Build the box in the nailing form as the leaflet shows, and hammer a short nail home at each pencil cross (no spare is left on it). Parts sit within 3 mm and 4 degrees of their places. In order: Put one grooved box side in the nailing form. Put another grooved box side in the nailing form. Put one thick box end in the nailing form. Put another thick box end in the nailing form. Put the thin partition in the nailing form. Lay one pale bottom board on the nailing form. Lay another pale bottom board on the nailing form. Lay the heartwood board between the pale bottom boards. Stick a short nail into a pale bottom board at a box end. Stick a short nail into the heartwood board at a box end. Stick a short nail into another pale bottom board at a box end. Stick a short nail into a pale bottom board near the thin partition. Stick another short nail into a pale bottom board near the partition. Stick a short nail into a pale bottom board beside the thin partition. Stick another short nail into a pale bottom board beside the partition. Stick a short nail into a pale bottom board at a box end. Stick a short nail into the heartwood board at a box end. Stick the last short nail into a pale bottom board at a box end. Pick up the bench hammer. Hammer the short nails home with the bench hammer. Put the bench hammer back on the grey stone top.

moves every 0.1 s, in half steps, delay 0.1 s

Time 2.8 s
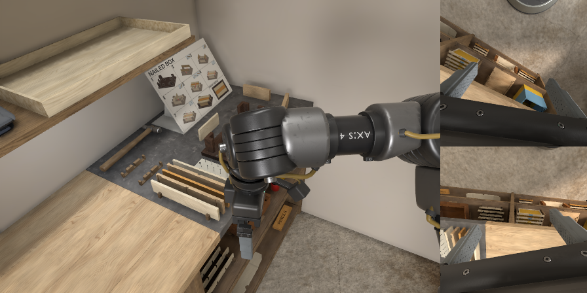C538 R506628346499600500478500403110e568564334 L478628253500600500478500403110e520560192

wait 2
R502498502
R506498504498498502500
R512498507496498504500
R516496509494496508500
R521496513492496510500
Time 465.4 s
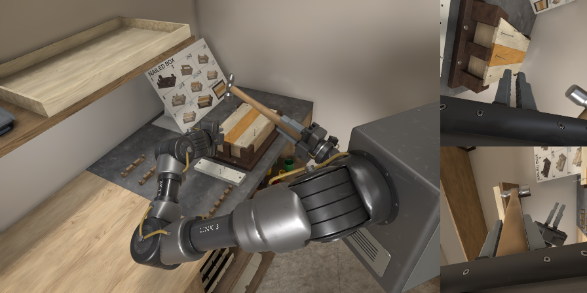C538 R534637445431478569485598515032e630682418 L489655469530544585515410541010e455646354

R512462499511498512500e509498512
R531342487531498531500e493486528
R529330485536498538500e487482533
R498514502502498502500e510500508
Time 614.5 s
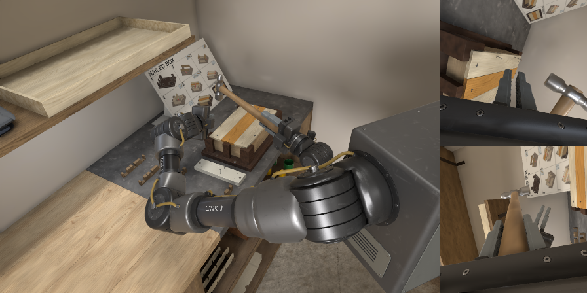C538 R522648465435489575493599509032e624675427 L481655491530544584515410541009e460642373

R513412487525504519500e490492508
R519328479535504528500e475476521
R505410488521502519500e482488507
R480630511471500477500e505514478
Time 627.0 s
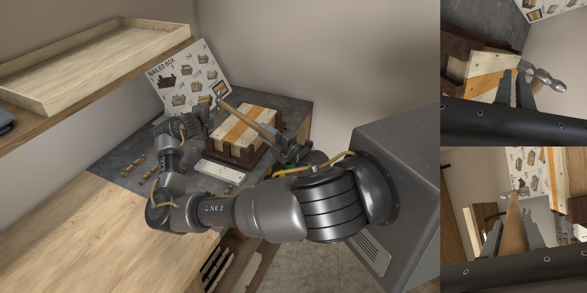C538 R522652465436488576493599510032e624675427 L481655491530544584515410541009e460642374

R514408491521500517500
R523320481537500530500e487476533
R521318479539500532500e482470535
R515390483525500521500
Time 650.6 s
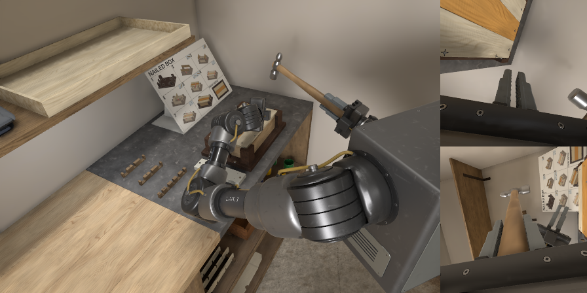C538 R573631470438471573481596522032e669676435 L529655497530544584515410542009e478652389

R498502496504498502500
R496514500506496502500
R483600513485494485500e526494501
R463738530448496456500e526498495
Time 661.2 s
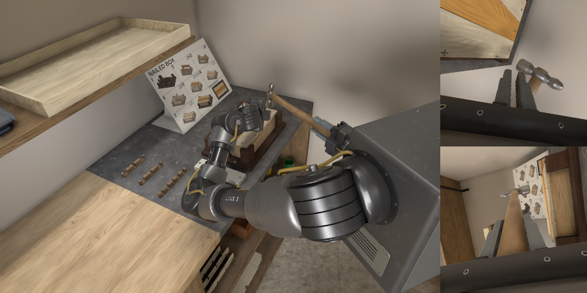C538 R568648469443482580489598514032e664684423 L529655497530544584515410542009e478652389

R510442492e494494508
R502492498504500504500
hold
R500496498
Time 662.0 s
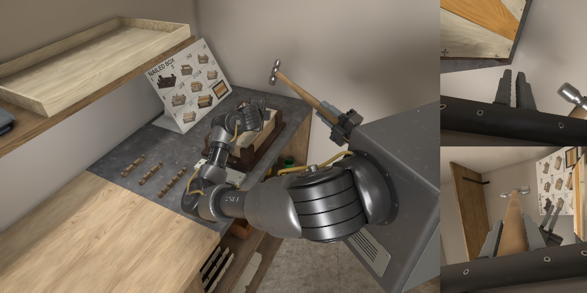C538 R570637468442471576483596523032e664682426 L528655497530544584515410542009e478652389

R473730523444500456500e511506487
R492560502490504490500
R513400483523504515500
R521318477537502528500e472498509
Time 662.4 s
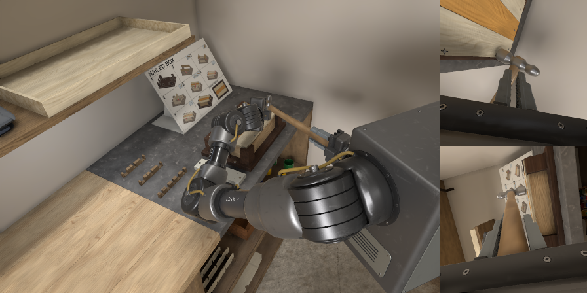C538 R567662470439493579496600506032e668682425 L529655497530544584515410541009e478652389

R510408490517502515500e480498507
R481628513467500475500e498502494
R475706519450500462500e507506486
R496562506485500489500
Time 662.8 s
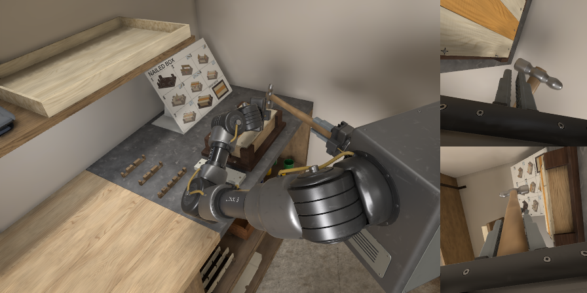C538 R566661470439497579499600502032e665682425 L529654497530544585515410541009e478652389

R518402489523500515500
R525320481537500528500
R512414491517500513500e488494509
R483628513467500475500e500500498
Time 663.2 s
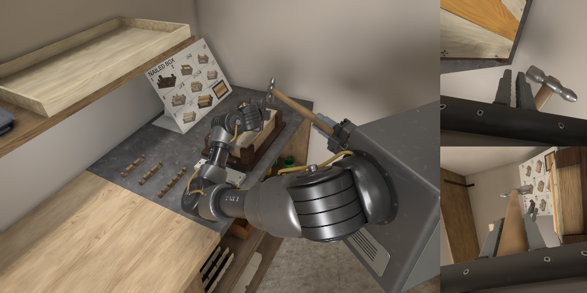C538 R569644468441478578487598518032e666683425 L529655497530544584515410542009e478652389

R475704521452500462500
R496564508488500491500
R518402489523500515500
R525320479539500528500e483492517
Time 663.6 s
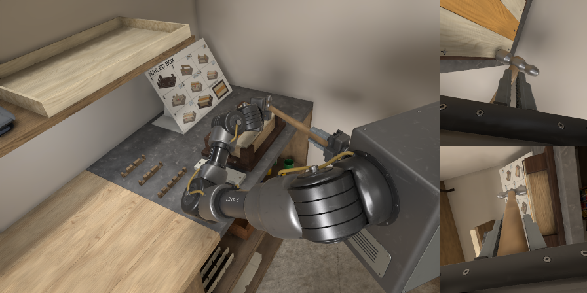C538 R567662470439493579496600506032e667683424 L529655497530544584515410542009e478652389

R510410490519502515500e486494511
R481632513467500475500e502500496
R475706521450500462500e509506486
R498562508487500489500e506502496
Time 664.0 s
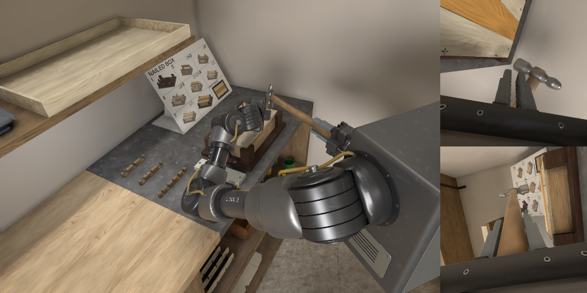C538 R566661469439497580499600502032e665682425 L529654497530544585515410541009e478652389

R518402489523500515500e496496506
R525322481535500528500e485492517
R510406490525500521500e492496506
R483628513473500479500e508502494
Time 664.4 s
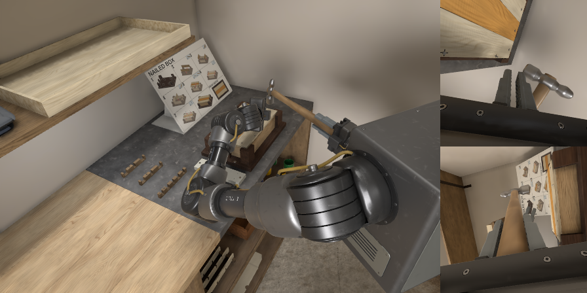C538 R569644468441479578487598517032e665682425 L528655497530544584515410542009e478652389

R477704521450500462500e509504488
R496568508483500489500
R517400487523500515500
R525320481539500528500e485492515
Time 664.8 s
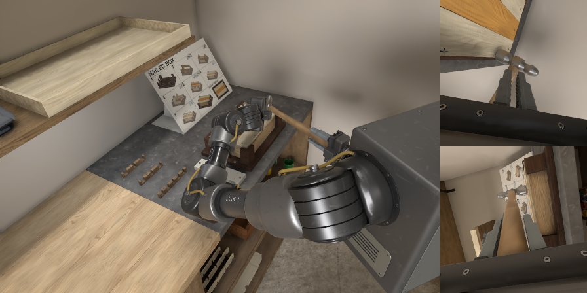C538 R567662470439493579496600506032e667682424 L529655497530544584515410542009e478652389

R512410489519500513500e488496511
R481632513465500474500e500502496
R475706521450500462500
R496562508488500491500
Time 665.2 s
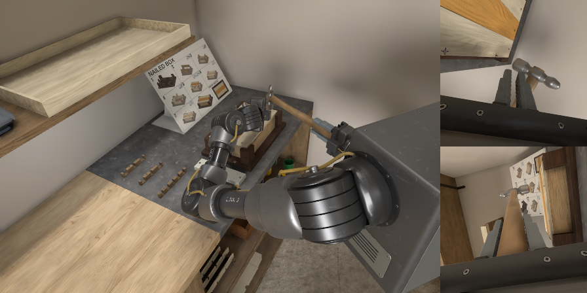C538 R566662470439498580499600502032e665682426 L529654497530544584515410541009e478652389

R517402487523500515500
R525318481537500528500e485492519
R523332481537500530500e481488525
R513404485525500519500e489490517
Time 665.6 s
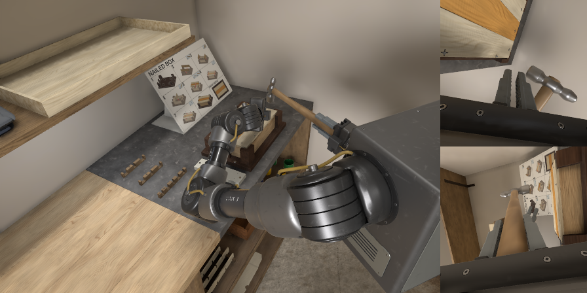C538 R569644468441478578487597518032e666682425 L529655497530544584515410542009e478652389

R506470494
hold
hold
R477646517467500473500e507508484
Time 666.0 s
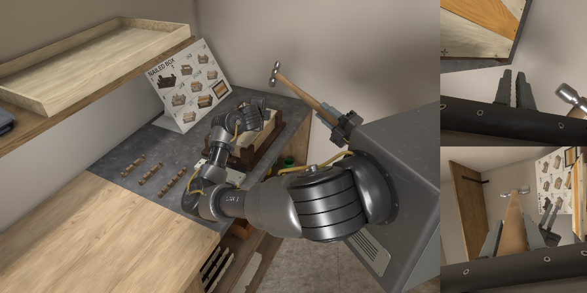C538 R570637467442471576483596523032e664681427 L529655497530544584515410542009e478652389

R461762528436500451500e507510480
R475682517454502466500
R502464494508504508500
R515350477531506521500e464504496
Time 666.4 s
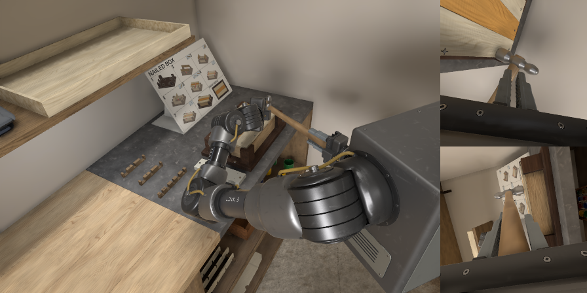C538 R566664470440495580497600504033e666683425 L529655497530544584515410541009e478652389

R513340477533506525500e456500504
R490518498492504494500e478504491
R473698519448500464500e501508482
R485656515461500472500e509506486
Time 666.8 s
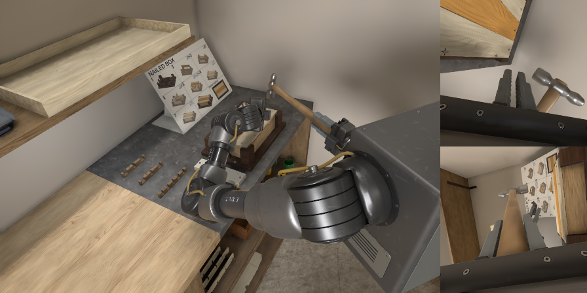C538 R566653468443489581494599509032e660683424 L529654497530544585515410541009e478652389

R510462498512500509500
R521348483531500521500e488504491
R519340483533500525500e482504491
R496518500492500494500e495508478
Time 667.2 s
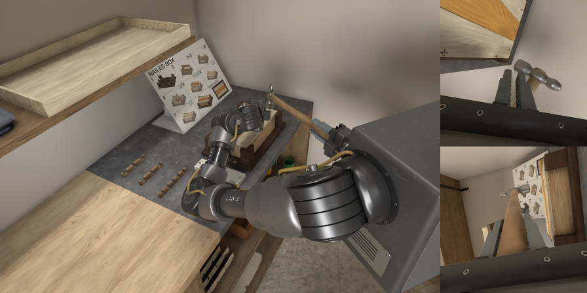C538 R567649468443483581490599514032e662684422 L529655497530544584515410542009e478652389

R479700521448500464500e509506482
R487660517461500472500
R508464498512500509500
R521350483533500521500
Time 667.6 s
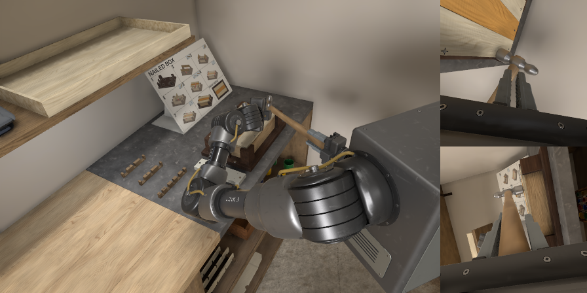C538 R565665469442496582497600503033e662685419 L529655497530544584515410542009e478652389

R519338483535502524500e477492519
R496518500492500494500e492498502
R475702519448500462500e505504488
R485662517461500472500
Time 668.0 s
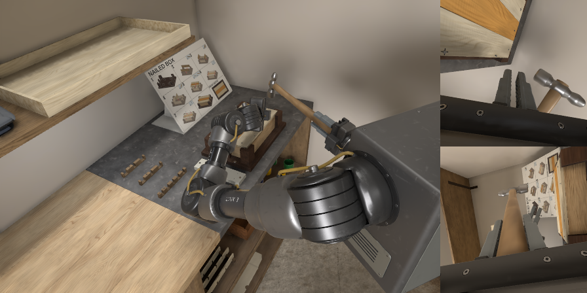C538 R566653468443489581493599509032e660685421 L529654497530544585515410541009e478652389

R508466498510500508500
R523350481531500521500
R521340483533500525500e481492519
R496520500494500496500e496498504
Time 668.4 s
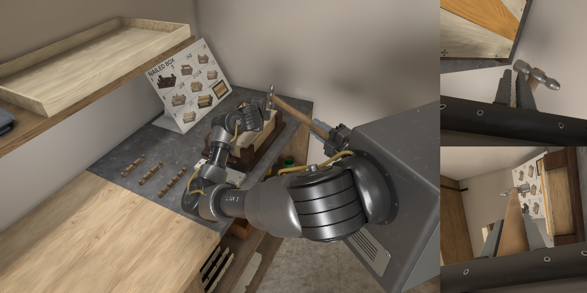C538 R567649468443483581491599514032e662685419 L529655497530544584515410542009e478652389

R475700519450498464500e508502492
R485662517461500472500
R508466500510500508500
R523350485531500521500e487494513
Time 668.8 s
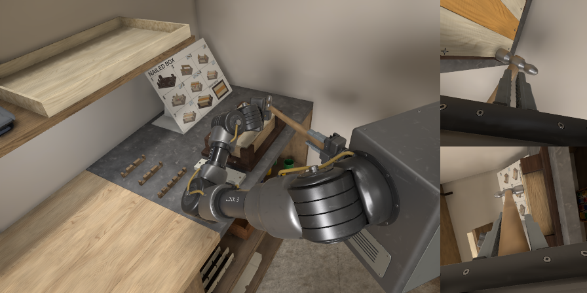C538 R565665469442495582497600504033e662685419 L529655497530544584515410541009e478652389

R519340483533500525500e479492519
R496520500492500494500e494498500
R477700519448500464500e505504486
R487658517461500472500
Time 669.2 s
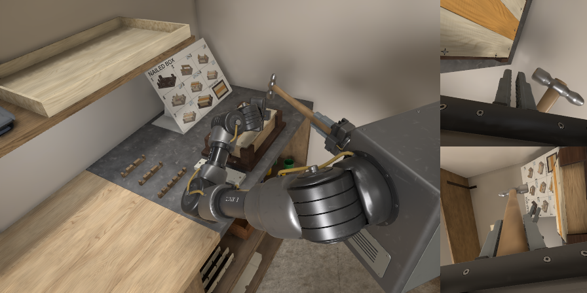C538 R566653468443489581494599509032e660685421 L529654497530544585515410541009e478652389

R508466500512500507500
R521350485531500521500
R523316479541502528500e475492519
R517364481533500523500e481490519
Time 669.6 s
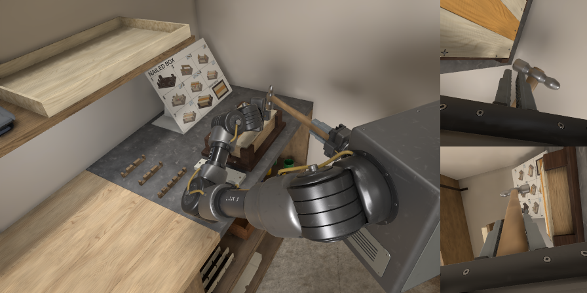C538 R567649468443483580490599514032e662685420 L529655497530544584515410542009e478652389

R508438490517500511500e491494512
Re500498502
hold
hold
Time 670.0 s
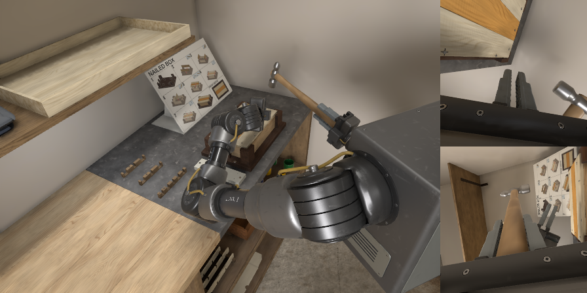C538 R568637466445473579484596522032e659684422 L529655497530544584515410542009e478652389

R500496496508498504500
R496520500502498500500
R479648517467498475500e515506485
R467756529436500455500e511508477
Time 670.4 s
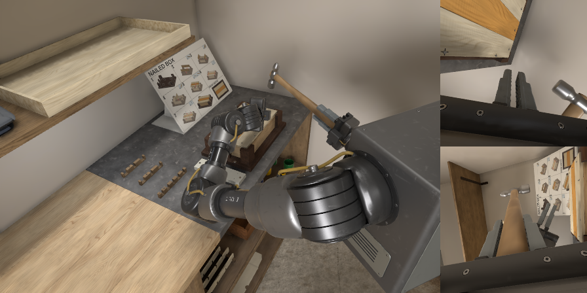C538 R567640466443475578485597521032e660684423 L529655497530544584515410542009e478652389

R483662515461502472500e503506484
R506460494514504509500e492500496
R517348481533502521500e476498505
R515340481535502524500e470496509
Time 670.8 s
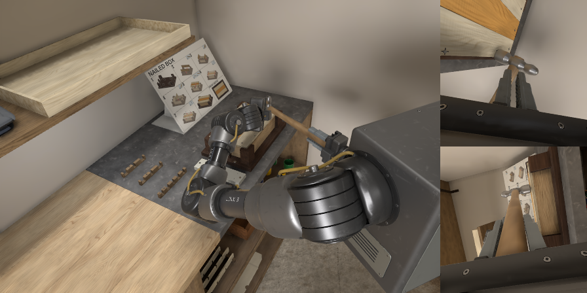C538 R565659468443491581495600508032e662685420 L529655497530544584515410542009e478652389

R494516500494502496500e488502495
R477698519448500466500e503506484
R487658517459500472500
R510462500510500508500
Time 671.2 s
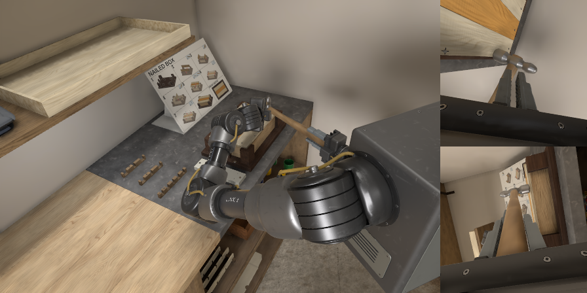C538 R563665469443498582499600502035e660686419 L529655497530544584515410541009e478652389

R521348483531500521500e485494513
R519340481535500524500e479492517
R496516500492500496500e492498498
R477698521446500464500e505504484
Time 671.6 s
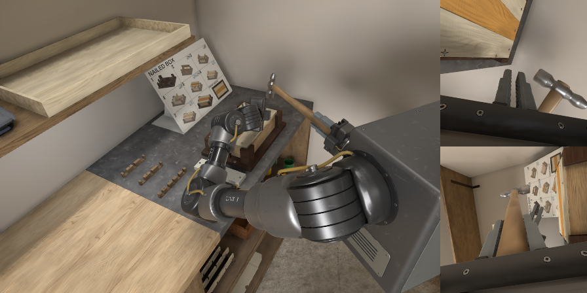C538 R566644466445477580487597519032e659685421 L528655497530544584515410542009e478652389

R485658519461500472500
R508462500512500507500
R521348483533500521500e487496513
R519340481535502524500e479494517
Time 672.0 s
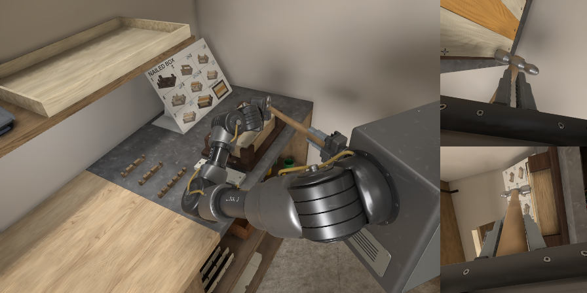C538 R565659468443491582496600508032e661685419 L529655497530544584515410542009e478652389

R496520500494500496500e494500500
R477700521448500466500e507506486
R487658519461500474500e509506486
R508464498510500508500e498496500
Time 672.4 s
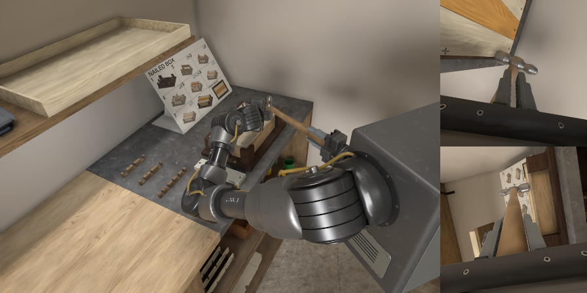C538 R563666469443499582499600501036e660686420 L529655497530544584515410541009e478652389

R521348481531500521500e487494513
R519340481533500523500e481492517
R496518502494500494500e496500500
R477698523448500464500e507504486
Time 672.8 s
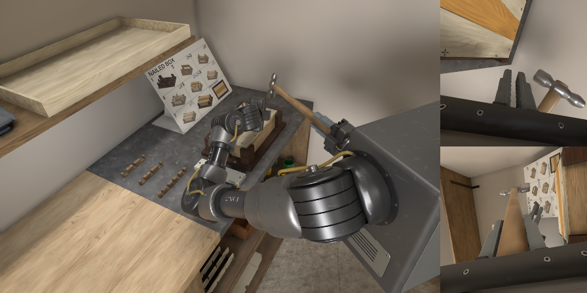C538 R566644466445477580488597519032e659685421 L529655497530544584515410542009e478652389

R487658519461500474500
R508462498510500510500
R523348481533500521500e489494513
R521340481535502522500e481492519
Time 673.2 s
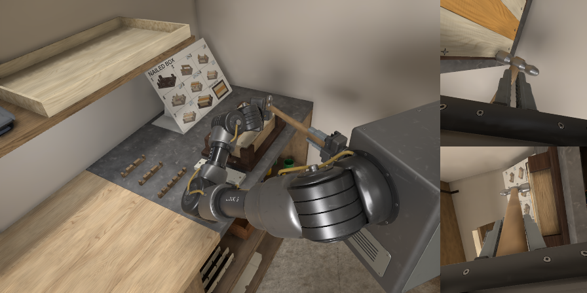C538 R565659468443490582495600508032e661685420 L529655497530544584515410542009e478652389

R496518500494500494500e496500500
R475702521448500466500e507506486
R485660519461500474500e509506486
R508462498512500509500e500498502
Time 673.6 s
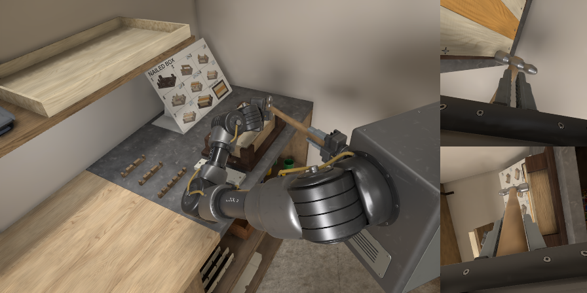C538 R563666469443499582499600501036e660685420 L529655497530544584515410541009e478652389

R521348483531500521500e489494513
R523312479541500528500e481490523
R517366483533500523500e485490521
R508442492e494494510
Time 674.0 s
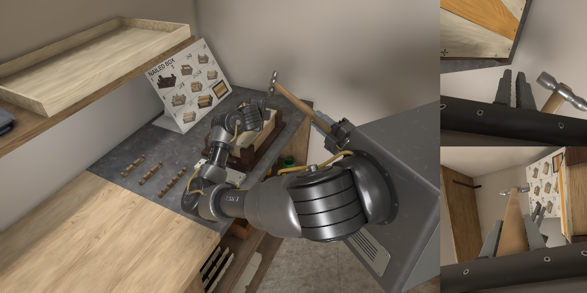C538 R567640466445473579485596522032e659684422 L528655497530544584515410542009e478652389

R502492498e500498502
Re502498502
hold
R498496498
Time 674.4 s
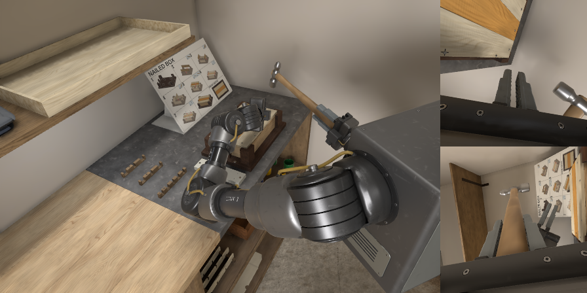C538 R567638465446472579484596523032e658684423 L529655497530544584515410542009e478652389

R496494496506498502500
R484576507485496487500
R469722525446496462500e521506483
R477732527442500461500e517506481
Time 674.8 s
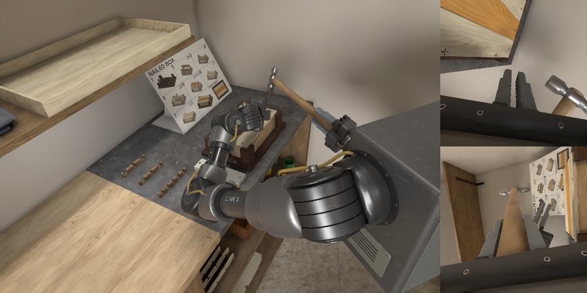C538 R565647466442482580490598516032e659684423 L529655497530544584515410542009e478652389

R500562506488502493500e504502494
R517402487525500515500e494496504
R521320479541500526500e479492515
R510412492519500513500e484494507
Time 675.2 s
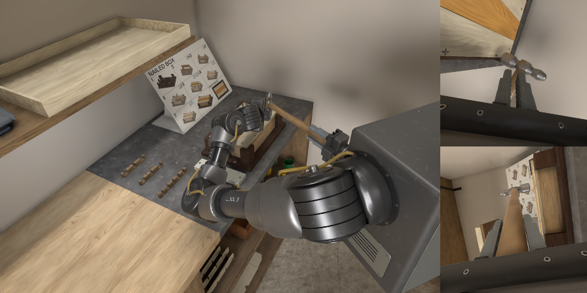C538 R565654467442487580493599511032e662685421 L529655497530544584515410542009e478652389

R485632515465500476500e504504492
R481706523446500464500e511506485
R500562508486502491500e504502494
R517400487523500515500e494496506
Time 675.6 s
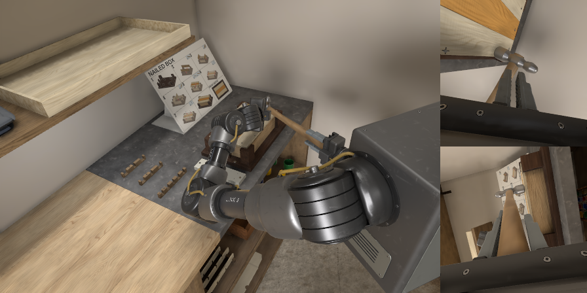C538 R563667469442498581499600502036e661685421 L529654497530544585515410541009e478652389

R521318479539500526500e481492517
R508408492519500513500e486494511
R487630515465500478500e506502492
R483704523448500464500
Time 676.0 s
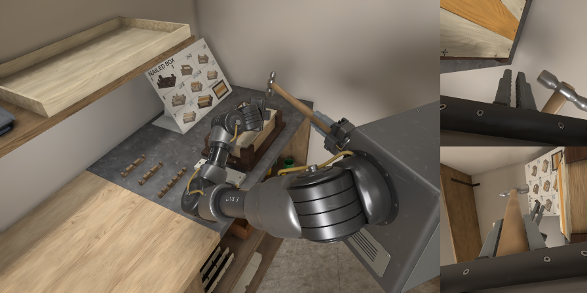C538 R565648466443482580490598515032e659684423 L529655497530544584515410541009e478652389

R500564508486500491500
R515400487525500515500e494496506
R521318479539500526500e479490519
R508408492519500513500e484494511
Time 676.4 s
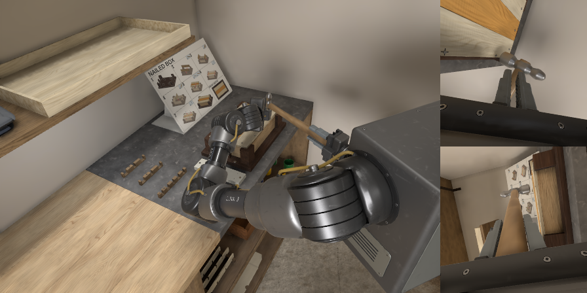C538 R565655467442487581493599511032e662685421 L529655497530544584515410542009e478652389

R487628515465500478500e504502492
R481704523448500464500
R500558508488502491500
R515400487523500513500
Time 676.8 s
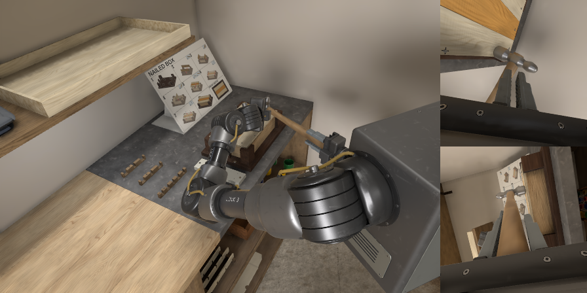C538 R563665469442497581498600502034e661684422 L529654497530544584515410541009e478652389

R521318479539500526500e479492519
R510410490517500513500e485494515
R485630515465500478500e502502496
R481704523448500464500e513506483
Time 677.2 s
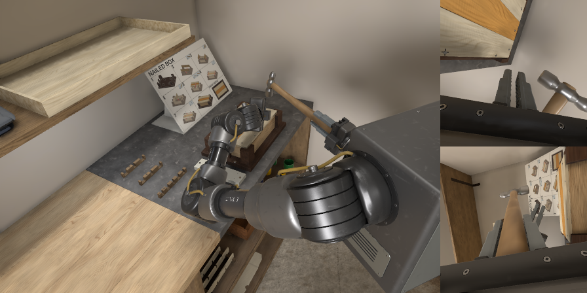C538 R566648466443482580490598515032e660684424 L529655497530544584515410541009e478652389

R500564508486500491500e506500494
R517400487523500515500e494496506
R521320479539500526500e479492517
R508410492519500513500e486494509
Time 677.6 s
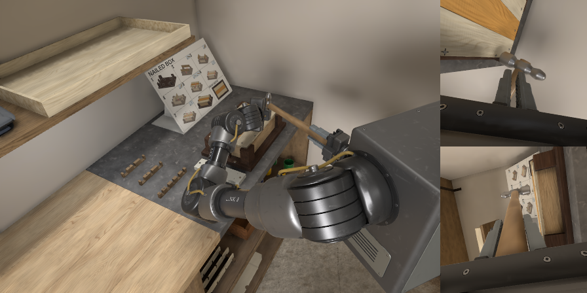C538 R565655467442487581493599511032e662684422 L529655497530544584515410542009e478652389

R485630515465500476500e504502492
R481704523448500464500
R500564508486502491500
R517400487525500515500
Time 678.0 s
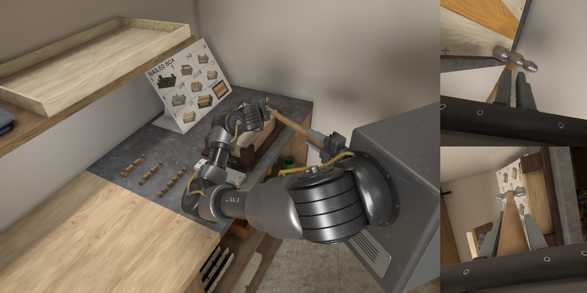C538 R564667469442498581499600502036e661684422 L529654497530544584515410541009e478652389

R521320479539500526500e479490517
R519328479541500528500e477486527
R511404485e485490517
R504470494510500508500e496498504
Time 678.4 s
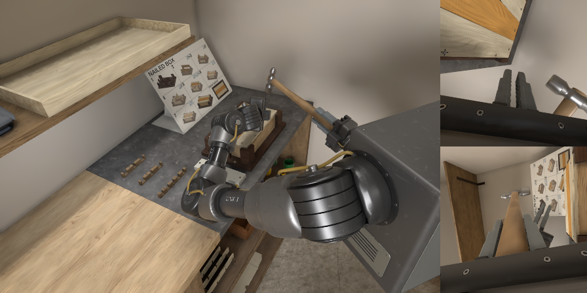C538 R567639466444472578485596524032e660683425 L529655497530544584515410541009e478652389

Re498498500
hold
hold
R502496500504504504500
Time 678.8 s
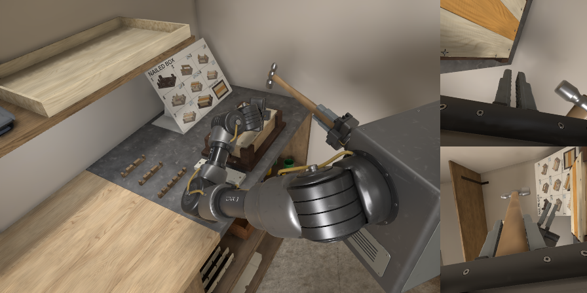C538 R567638465444472578485596524032e659683425 L529655497530544584515410542009e478652389

R500516504496508502500e482518461
R483622515469508483500e489528436
R467742523438504461500e501524442
R479698517453500468500
